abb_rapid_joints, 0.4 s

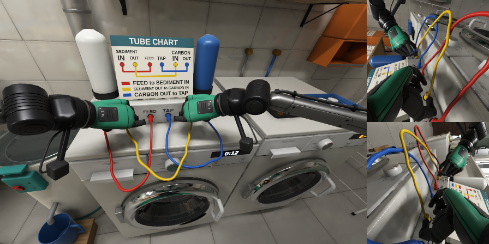R joints 108 68 -90 121 80 -36 -44, 577 -132 39, 70 -1 -72, 4 100 2, 18, tips 17 24 106, 17 70 108, 6 44 74, -10 41 65, -22 39 58. L joints 130 55 -114 121 69 -28 -21, 572 69 37, 69 1 -72, -3 100 -2, 18, tips 17 -24 106, 17 -70 107, 6 -44 74, -10 -41 65, -21 -39 58. Torso joints 128. Base. Camera 218 -19 321, 76 -19 -62, -20 -98 6
T_ROB_R: MoveAbsJ [108.2,67.7,-90.3,121.2,79.8,-35.7,-43.9], vmax, fine, tool0;
T_ROB_R: g_MoveTo 17.5;
T_ROB_R: Set_thumb [17.0,24.2,106.2];
T_ROB_R: Set_index [17.1,69.6,107.8];
T_ROB_R: Set_middle [6.4,43.8,74.5];
T_ROB_R: Set_ring [-10.1,41.1,64.6];
T_ROB_R: Set_little [-21.9,39.4,58.0];
T_ROB_L: MoveAbsJ [129.9,55.3,-114.3,121.3,69.0,-27.7,-20.7], vmax, fine, tool0;
T_ROB_L: g_MoveTo 17.7;
T_ROB_L: Set_thumb [16.9,-24.3,106.4];
T_ROB_L: Set_index [16.9,-70.1,107.3];
T_ROB_L: Set_middle [5.8,-43.8,74.0];
T_ROB_L: Set_ring [-9.7,-41.2,64.8];
T_ROB_L: Set_little [-21.1,-39.2,57.9];
Set_torso [127.6];
Set_base [0.0,0.0,0.0];

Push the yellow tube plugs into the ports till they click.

T_ROB_R: MoveAbsJ [111.9,70.0,-86.6,126.4,74.5,-44.4,-24.9], vmax, fine, tool0;
T_ROB_R: g_MoveTo 31.7;
T_ROB_R: Set_thumb [15.4,14.4,108.3];
T_ROB_R: Set_index [15.6,78.8,108.3];
T_ROB_R: Set_middle [6.5,43.9,74.6];
T_ROB_R: Set_ring [-10.1,40.9,65.9];
T_ROB_R: Set_little [-21.3,39.5,58.7];
T_ROB_L: MoveAbsJ [133.3,57.5,-109.4,125.9,67.4,-38.7,-5.4], vmax, fine, tool0;
T_ROB_L: g_MoveTo 31.8;
T_ROB_L: Set_thumb [15.4,-15.0,107.8];
T_ROB_L: Set_index [15.9,-79.7,109.3];
T_ROB_L: Set_middle [5.8,-43.9,74.2];
T_ROB_L: Set_ring [-9.7,-40.1,66.1];
T_ROB_L: Set_little [-21.2,-39.3,59.7];
